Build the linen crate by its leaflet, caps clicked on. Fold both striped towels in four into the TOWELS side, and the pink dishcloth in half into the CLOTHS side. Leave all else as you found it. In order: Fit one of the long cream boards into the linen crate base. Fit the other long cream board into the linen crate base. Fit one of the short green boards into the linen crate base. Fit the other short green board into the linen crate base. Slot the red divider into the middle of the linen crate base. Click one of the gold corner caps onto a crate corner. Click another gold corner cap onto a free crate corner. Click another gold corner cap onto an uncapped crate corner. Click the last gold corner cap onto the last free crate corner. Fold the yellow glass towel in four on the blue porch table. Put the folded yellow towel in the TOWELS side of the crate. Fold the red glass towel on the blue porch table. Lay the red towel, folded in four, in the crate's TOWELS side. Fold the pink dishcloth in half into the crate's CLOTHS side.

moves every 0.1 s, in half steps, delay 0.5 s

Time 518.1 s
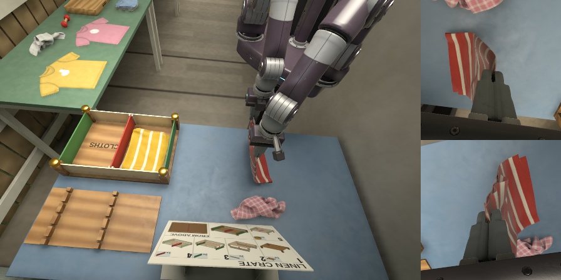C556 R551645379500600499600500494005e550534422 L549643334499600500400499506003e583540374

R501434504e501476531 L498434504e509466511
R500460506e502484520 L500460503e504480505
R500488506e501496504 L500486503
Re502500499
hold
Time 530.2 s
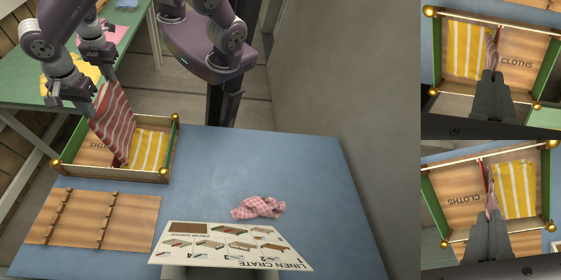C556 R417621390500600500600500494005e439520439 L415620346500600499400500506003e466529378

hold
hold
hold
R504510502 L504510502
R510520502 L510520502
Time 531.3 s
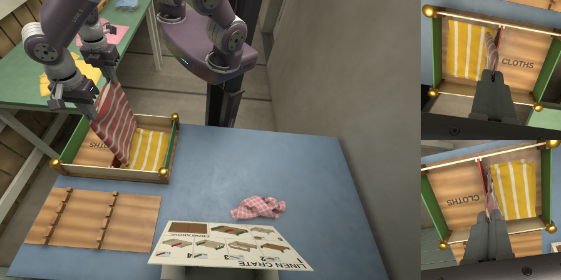C556 R419624390500600500600500494005e439521437 L416623346500600499400500506003e466529378

R534532499 L533530501
R531530499 L534532499500498500500
R533532501 L535532501
R534532502 L534530502500500500500
R534530502 L533530501
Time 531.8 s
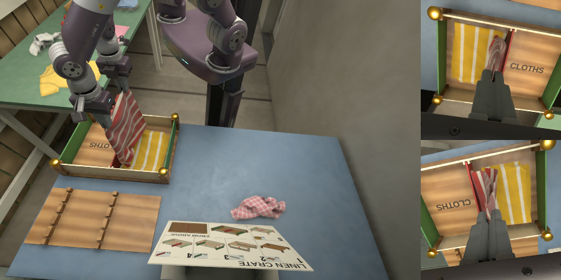C556 R428634389500600500600500494005e442525431 L425632345500600500400500506003e468530375

R534532502 L533530501
R533532501 L533530501
R533530498 L533532501
R533532501 L534532499
R534532502 L534530502
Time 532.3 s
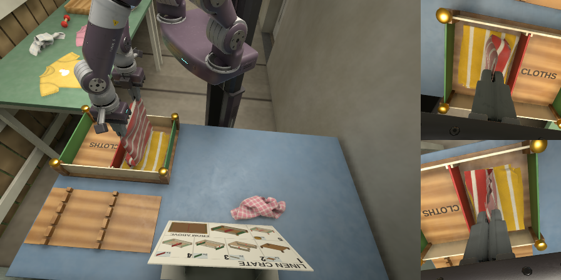C556 R437643389500600500600500494005e446529426 L434642344500600500400500506003e470532372

R533532501 L534530502
R533532501 L533530501
R533532501 L533532501
R533530501 L533532501
R534530502 L533530501
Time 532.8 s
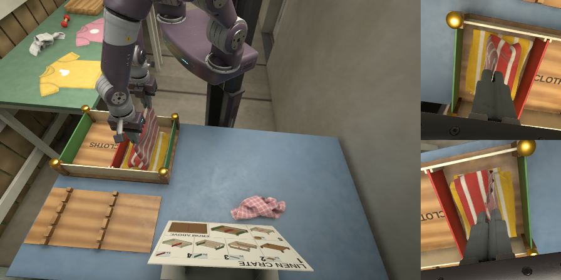C556 R446653388500600500600500494005e451535420 L443651344500600500400500506003e471535369

R531530502 L533528501
R525524502 L527524503
R518516503 L517514501
L508506503
hold
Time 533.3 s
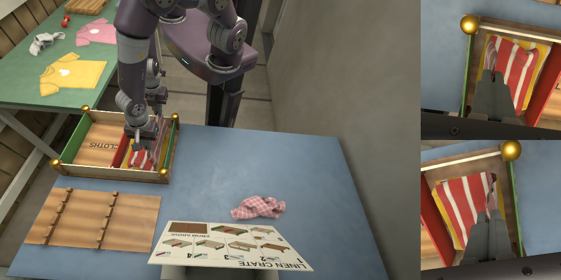C556 R455662388500600500600500494005e457542415 L452661343500600500400500506003e472540364

R500498503
hold
hold
hold
hold
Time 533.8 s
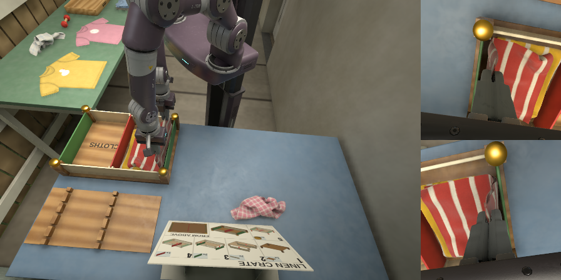C556 R460667387500600500600500494005e459546413 L457666343500600500400500506003e473543362

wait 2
R493506504 L494504502499500498500
R487514503500500497500 L487514503499500496500
R480520504500500494500 L480522504499500496500
R476526505499500493500 L474526504499500496500
R474528504498500494500 L474528504500500494500
R474528504499500496500 L474530504500500494500
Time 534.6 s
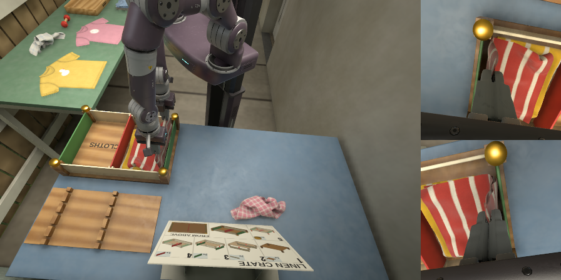C556 R460668387500600500600500494005e459546412 L457666343500600500400500506003e472543362

R474526504499500496500 L474528504499500496500
R476528505499500493500 L474528504499500496500
R476528505499500493500 L476528505498500494500
R474526504498500494500 L473528505498500494500
R473526505498500494500 L471528504500500494500
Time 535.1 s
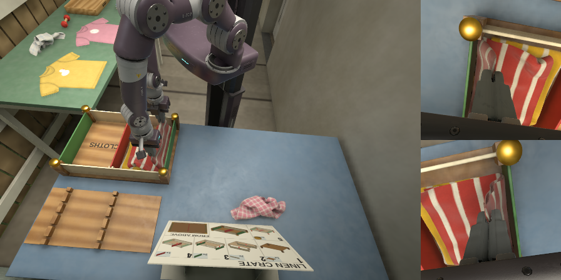C556 R453675388505600500600495494005e451553410 L451673344506600500400506506003e465552362

R473526505499500493500 L474528504500500494500
R474528504500500494500 L474528504498500494500
R474526504500500494500 L471526504498500494500
R473524505498500494500 L473526505500500494500
R473526505498500494500 L473528505500500494500
